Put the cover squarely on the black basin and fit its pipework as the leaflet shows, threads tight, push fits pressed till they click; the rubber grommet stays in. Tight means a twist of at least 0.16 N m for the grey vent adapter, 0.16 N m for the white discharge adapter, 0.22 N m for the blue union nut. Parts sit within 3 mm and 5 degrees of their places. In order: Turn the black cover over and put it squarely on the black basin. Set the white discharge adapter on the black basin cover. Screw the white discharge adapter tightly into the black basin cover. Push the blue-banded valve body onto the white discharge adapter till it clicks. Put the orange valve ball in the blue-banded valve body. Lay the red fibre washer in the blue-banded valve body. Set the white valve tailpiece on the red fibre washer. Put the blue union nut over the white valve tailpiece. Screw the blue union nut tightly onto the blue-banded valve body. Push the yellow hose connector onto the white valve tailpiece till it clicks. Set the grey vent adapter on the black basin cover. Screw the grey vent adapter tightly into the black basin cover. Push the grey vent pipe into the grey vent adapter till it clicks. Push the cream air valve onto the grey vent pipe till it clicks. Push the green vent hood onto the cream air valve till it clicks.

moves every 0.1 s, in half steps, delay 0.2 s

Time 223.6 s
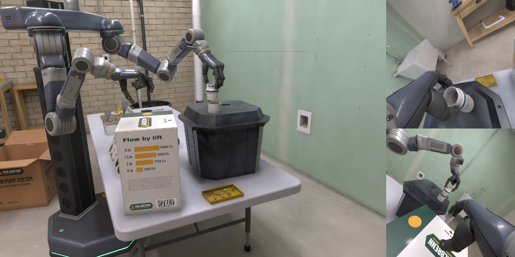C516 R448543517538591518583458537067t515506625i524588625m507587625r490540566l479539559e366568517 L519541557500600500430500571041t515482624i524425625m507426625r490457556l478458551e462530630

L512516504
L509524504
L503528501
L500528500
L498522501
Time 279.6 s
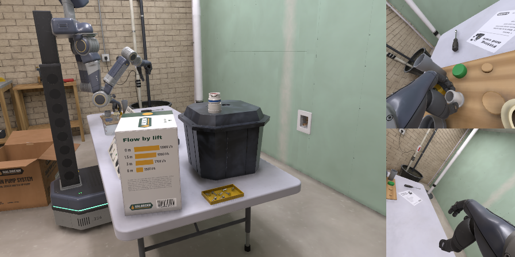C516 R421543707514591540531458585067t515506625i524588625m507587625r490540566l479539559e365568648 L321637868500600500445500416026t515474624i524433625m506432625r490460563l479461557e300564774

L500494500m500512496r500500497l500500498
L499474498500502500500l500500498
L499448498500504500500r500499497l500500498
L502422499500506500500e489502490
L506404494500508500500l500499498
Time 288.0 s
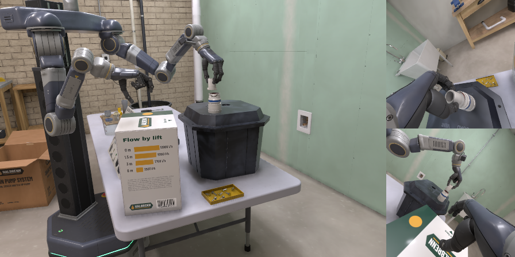C516 R448543517538591518582458538067t515506625i524588625m507587625r490540566l479539559e366568516 L519537558500600500429500570025t515474624i524435625m507433625r490457556l478458550e461531625

L502516499
L500514500
L498508501
hold
hold
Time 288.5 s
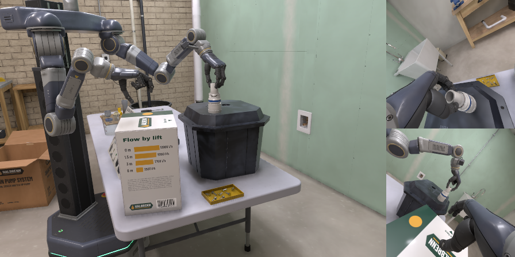C516 R448543517538591518582458538067t515506625i524588625m507587625r490540566l479539559e366568516 L521542558500600500429500570025t515474624i524435625m507433625r490457556l478458550e460533625

hold
Lt501485496i498507498m499507497
Lt500497500i500502500m500502500
L498498501t500501500i500499500m500499500
Lt500502500i500498500m500498500
Lt500503500i500496500m500496500
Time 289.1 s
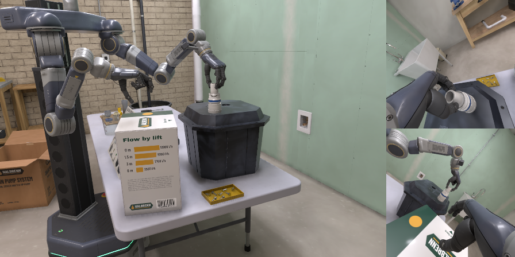C516 R448543517538591518582458538067t515506625i524588625m507587625r490540566l479539559e366568516 L521542558500600500429500570027t515476625i524434626m507433625r490457556l478458550e460533625

Lt500504500i500493500m500495500r500500501l500500501
Lt500506500i500492500m500493500r500502504l500501503
Lr500501503l501503504
Lr500502506l500501504
L498496501r500501505l500500502
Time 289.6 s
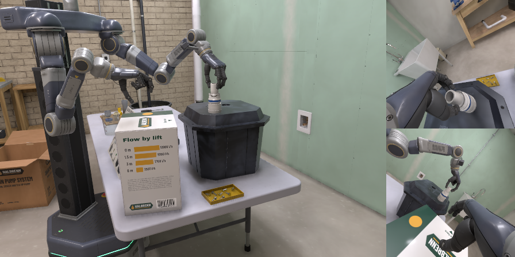C516 R448543517538591518582458538067t515506625i524588625m507587625r490540566l479539559e366568516 L521542558500600500429500570041t515481625i524425626m507425625r490458558l478459553e460533625

L498472501i499500500r500500504l500500502
L496444505r500500502
L488440534500494500500r500500502l501500502
L478454566500488500500t500502500i500497500m500497500
L471478592500482500500t500511500i500489500m500489500r500500502l500500502
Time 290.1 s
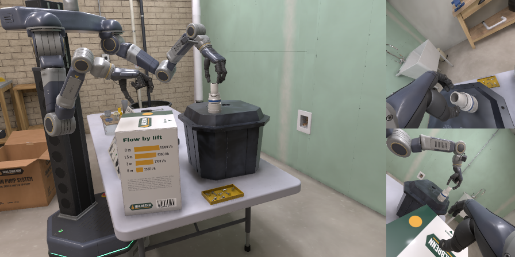C516 R448543517538591518582458538067t515506625i524588625m507587625r490540566l479539559e366568516 L520534559500600500428500570044t515483625i523424626m507424625r490459564l478460556e461530624

L468498603500480500500t500514500i500485500m500486500
L469506608501480502500
L468506606501480502500l501500501e470532557
L466506607501480502500
L466508607501480502500
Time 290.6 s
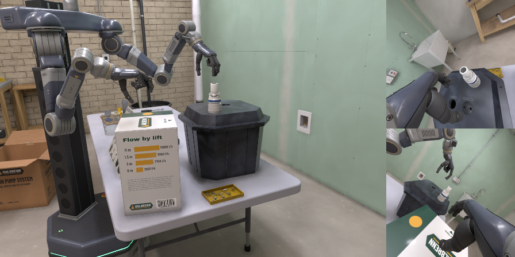C516 R448543518538591518582458538067t515506625i524588625m507587625r490540566l479539559e366568516 L513531585501600500417501556072t515496625i523409626m507410625r490459566l478460559e457536636

L468508606500480500500
L468506606500480500500
L468506606501480502500
L467506604501480502500
L467506604501480502500
